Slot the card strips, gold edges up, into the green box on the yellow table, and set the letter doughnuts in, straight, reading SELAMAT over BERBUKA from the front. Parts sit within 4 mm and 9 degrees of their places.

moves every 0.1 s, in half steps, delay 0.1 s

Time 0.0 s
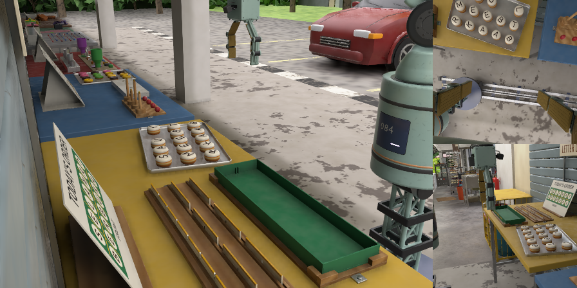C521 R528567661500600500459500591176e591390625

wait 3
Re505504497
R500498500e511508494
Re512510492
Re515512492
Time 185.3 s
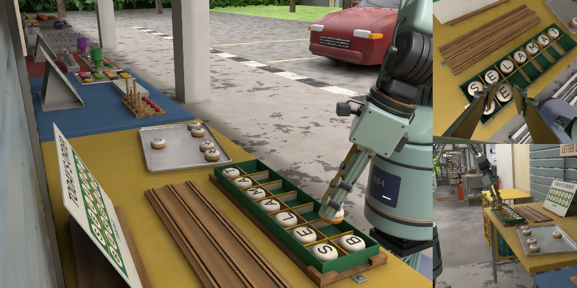C521 R562607447467593513535499593048e627438502

R500502500
hold
hold
hold
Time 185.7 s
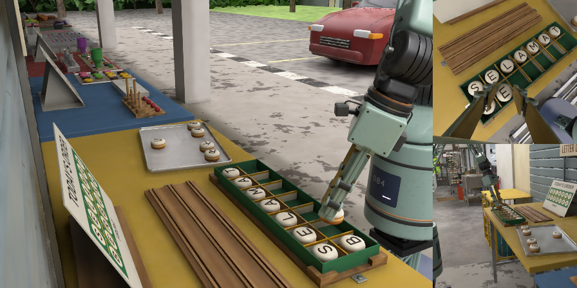C521 R562608447468594512535500593048e626437502

R500512500
R500524500
R500532500
R502530501
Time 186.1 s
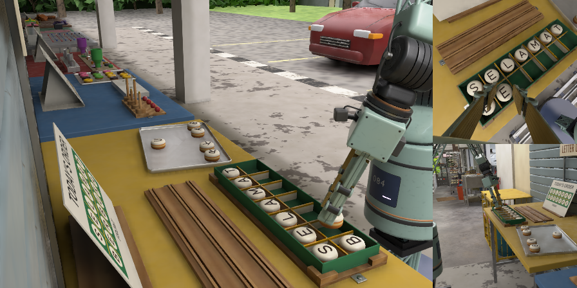C521 R562611447468594512535500594048e625438501

R502526501
R502520501
R500512500
R500508500
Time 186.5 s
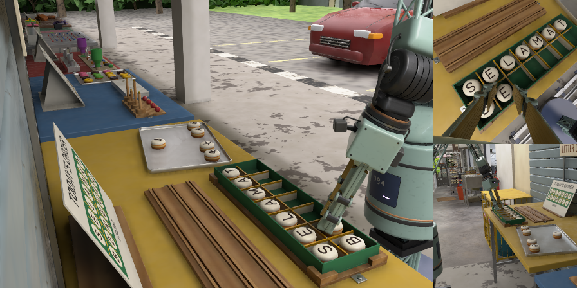C521 R562616447468594512536500593048e624441498

hold
hold
hold
R500500500500500500506
hold
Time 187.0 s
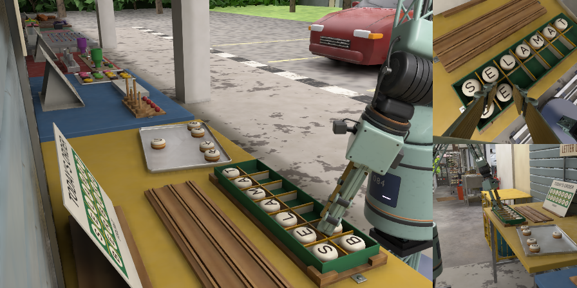C521 R562617447468594512535500593048e623442497

hold
hold
hold
hold
R500484500
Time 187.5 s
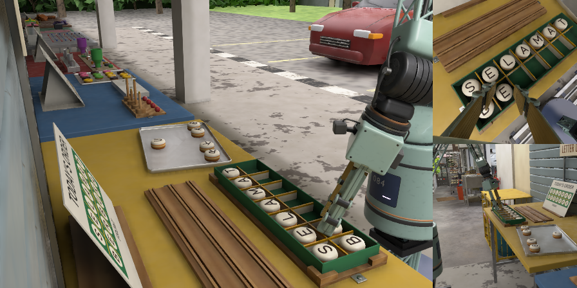C521 R562617447468594512535500593054e623442497

R500464500
R498446506
R490440515500502497507
R477450538497506492500
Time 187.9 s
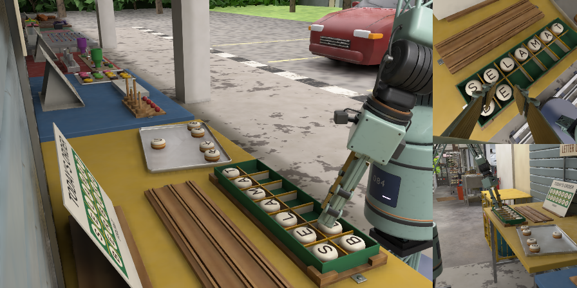C521 R562610447468594512535500594054e626438501

R465466562495510488500
R452486583495512485500
R448494593493512483500
R444500597493512483500
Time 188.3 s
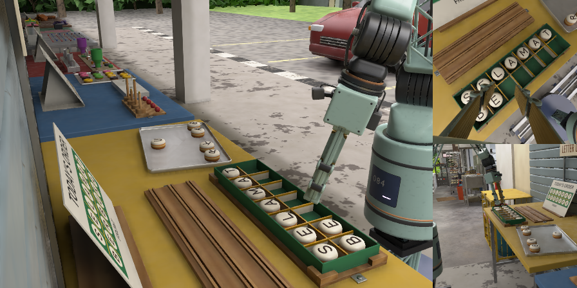C521 R555602460476597510541501591061e622432515

R443498596493512483500
R443500596493514483500
R444502597493514483500
R446500596493512483500
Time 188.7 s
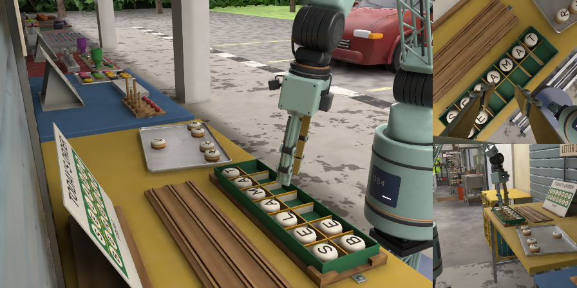C521 R543602481490599505549501587061e612431529

R446500596492512485500
R444500597492514485500
R444500597492514485500
R443502596492512485500
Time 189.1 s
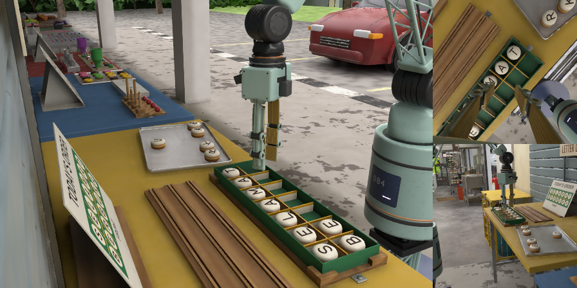C521 R531602502503600497558501582061e600432543

R444502597492512488500
R446506596492514488500
R446508596491514486500
R444516595491512486500
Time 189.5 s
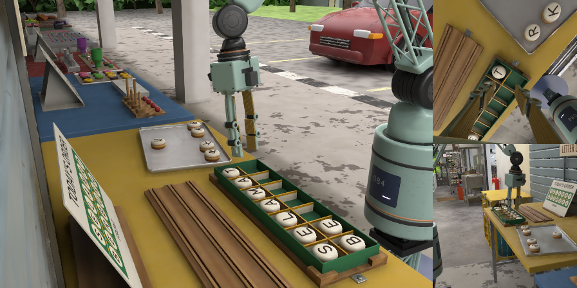C521 R519602523514598487565501576061e588435556

R445522593489512488500
R447526592489512488500
R447528594491512489500
R449528586491512489500
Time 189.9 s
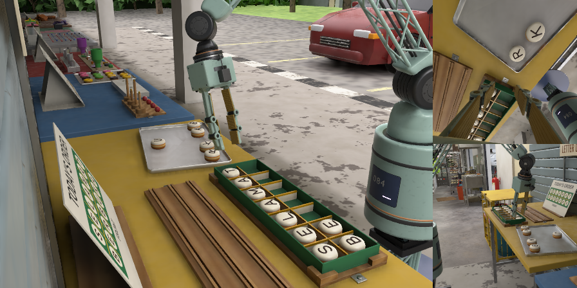C521 R507606544522595476572501569061e572444571

R457524577491510492500
R469522550494506495500
R485516527498504499500
R495512509502502501500
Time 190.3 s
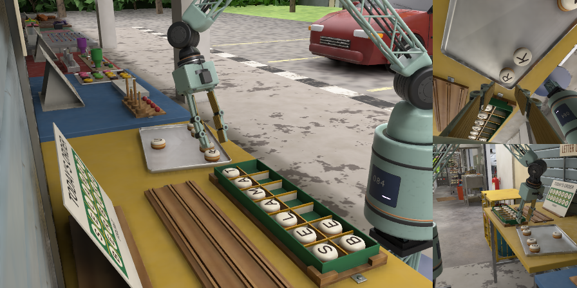C521 R498611560527590467577500564061e560454584

R499506502
hold
hold
hold
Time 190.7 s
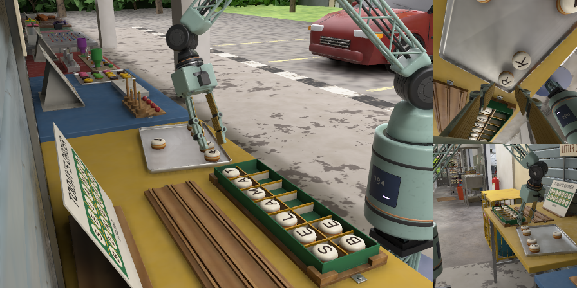C521 R497613561527590467578500563061e559455585

R500502500
hold
hold
R502510501
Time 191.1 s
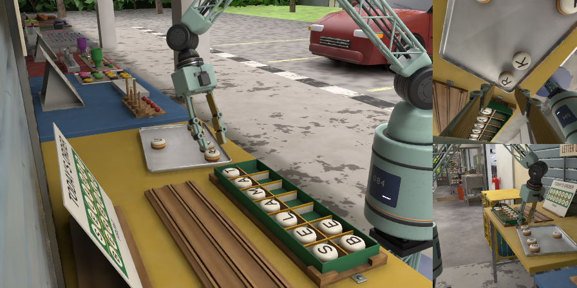C521 R497613561526591467578500563061e559455585

R503520500
R503524500
R500522500500502500500
R500518500
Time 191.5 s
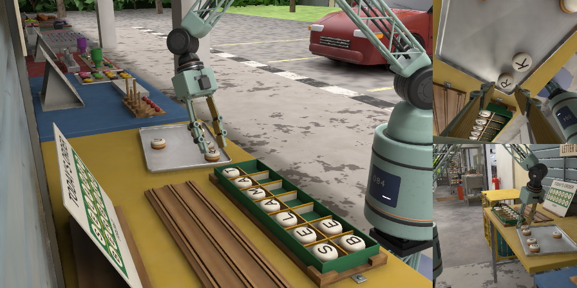C521 R497616561527591467577500563061e558456585

R500512500500500500500
R500506500
hold
hold
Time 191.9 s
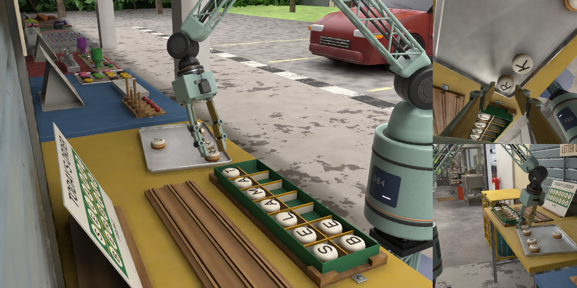C521 R497619561527591467578500563061e556458585

R502500501500500500487
hold
R500500500
hold
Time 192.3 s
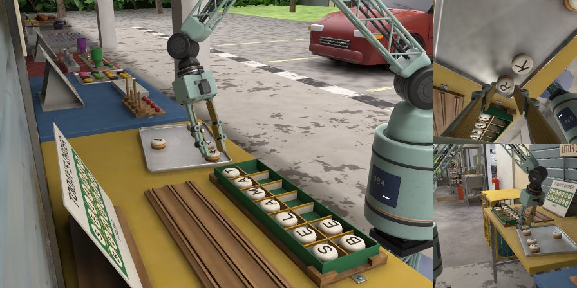C521 R497619562527591467578500563051e556458585

hold
hold
hold
hold
R500496500
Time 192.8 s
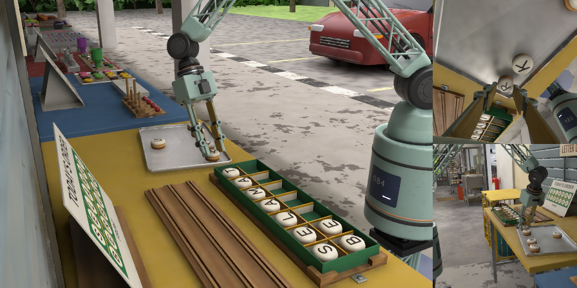C521 R497619561527591467578500563048e556458585

R500492500
hold
hold
hold
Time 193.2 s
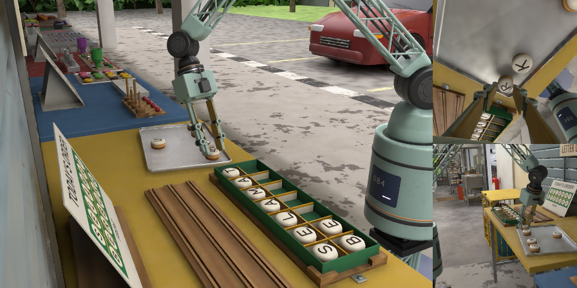C521 R497618561527591467578500563048e557457585

R500484500
R501466498
R505450494500502500500
R509444484500504500500
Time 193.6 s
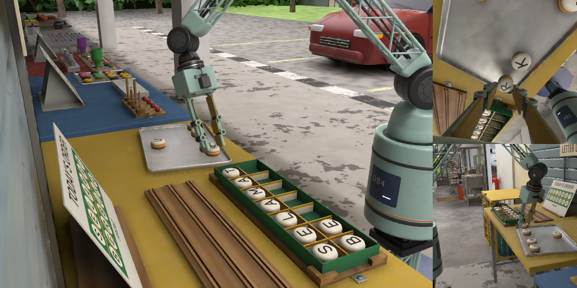C521 R497614561526591467578500563048e559455585

R523452462500512500500
R535468438500518500500
R547484422498524499500
R553494408498528499500
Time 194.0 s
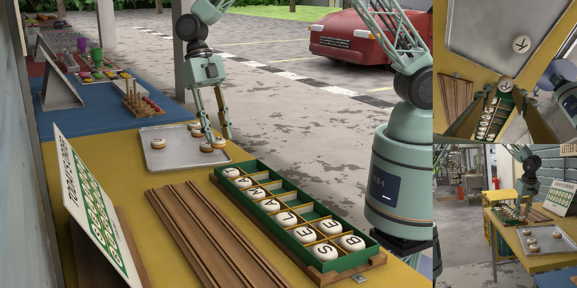C521 R503605551522591465584500554048e568447581

R556498405498528499500
R557498404498528499500
R557498404498528499500
R557498404497528500500
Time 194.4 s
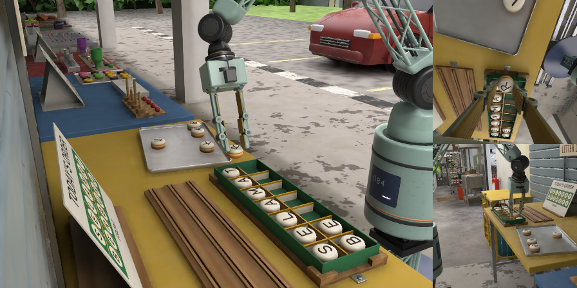C521 R515604530515591461594500535048e579439572

R557500404497528500500
R557498404497530500500
R557500404496530499500
R557498404496528499500
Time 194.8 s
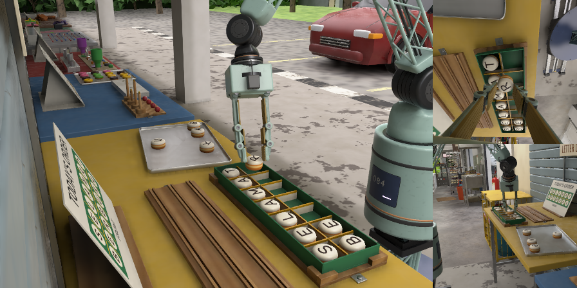C521 R528604509505591459599500513048e590433562

R556498405497528500500
R557498404497528500500
R557500404496528499500
R557502404496528499500
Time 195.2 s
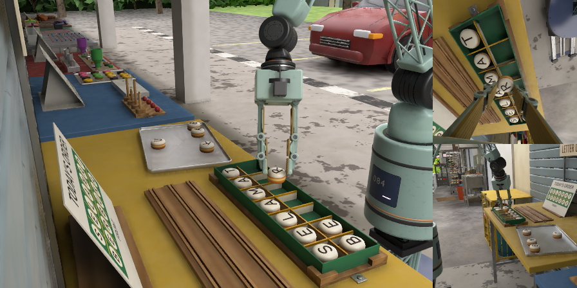C521 R540605488496591459600500491048e602429551

R556502405497528500500
R553506408497526500500
R544508425497520497500
R533508444497516497500
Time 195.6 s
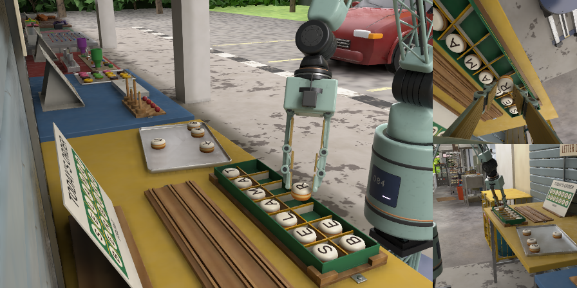C521 R552606468487591461595501470048e611428539

R518504468
R507504485497502500500
R498502496
hold
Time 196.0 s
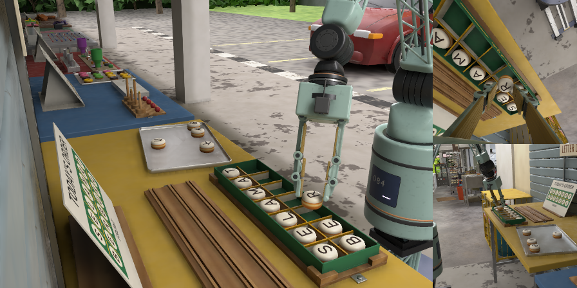C521 R556607463485591461594501465048e614428533

hold
R500500500
hold
hold
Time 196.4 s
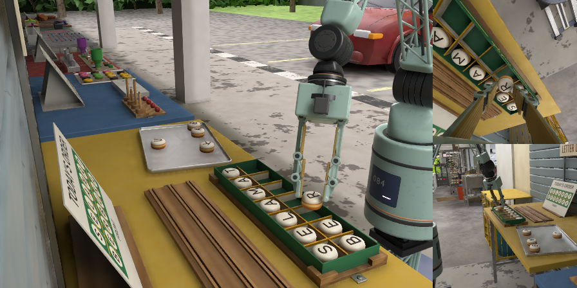C521 R556607462485591461594500465048e614428533

hold
R500512500
R502524501498502499500
R499532502
R500532503
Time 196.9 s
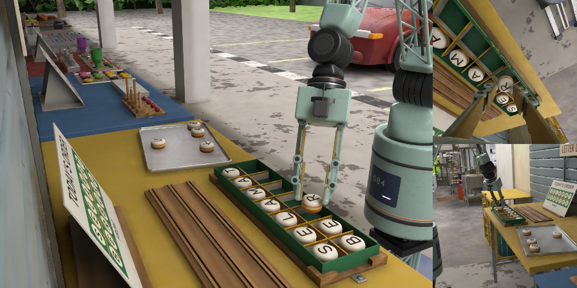C521 R556610462485591460593500464048e612430532

R502528501
R500520500
R500512500
R500508500
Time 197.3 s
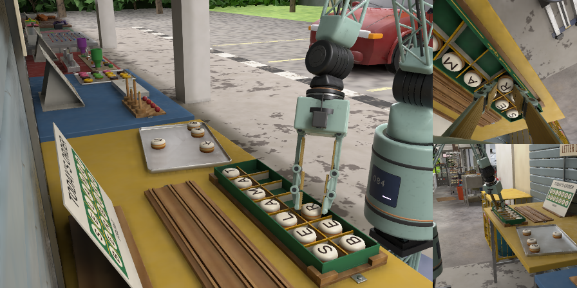C521 R556616463485590460593499464048e607433528

hold
R500500500
hold
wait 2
R500500500500500500505
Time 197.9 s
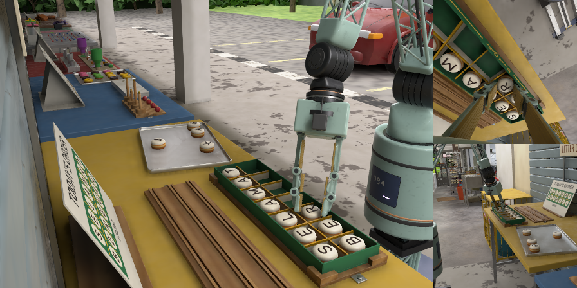C521 R556617463485590460593499464048e606433528

hold
hold
hold
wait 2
R500486500
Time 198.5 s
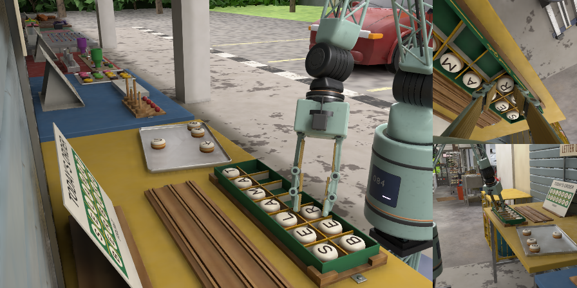C521 R556617463485590460593499464053e606433528

R499470502
R499454504
R496448507500502500508
R489452528500504500500
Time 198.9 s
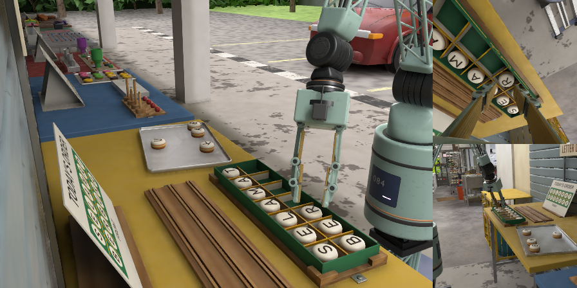C521 R555610463485590460593500464053e611430532

R478460550500508500500
R467476575501512498500
R460490592501514498500
R455500601502514501500
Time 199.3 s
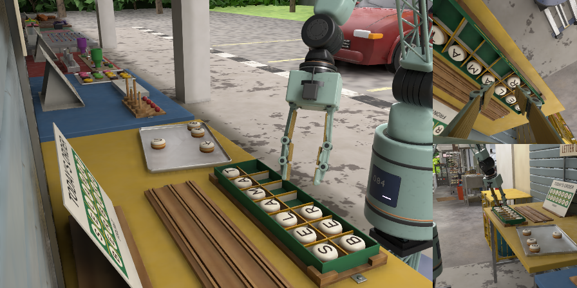C521 R550602476483590461591499458061e616425542

R455502604502514501500
R455504604503516500500
R453506602503518500500
R455504604504516501500
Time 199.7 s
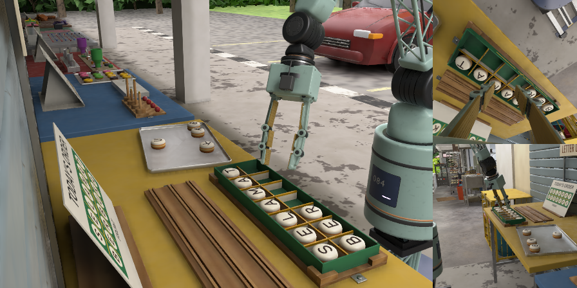C521 R540602498479590462586498448061e613424553

R455504604504516501500
R455504604504518501500
R455504604504518501500
R453504602506516502500
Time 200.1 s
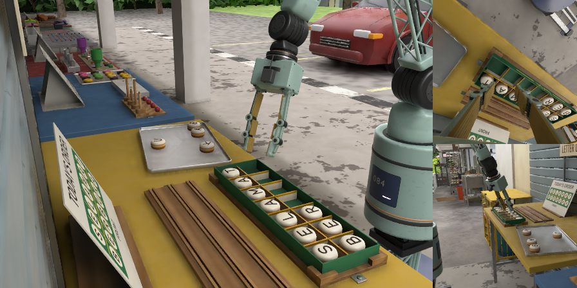C521 R530602521475590464579498439061e610424564

R453504602507516501500
R453502602506518500500
R453502602504518501500
R453504602504516501500
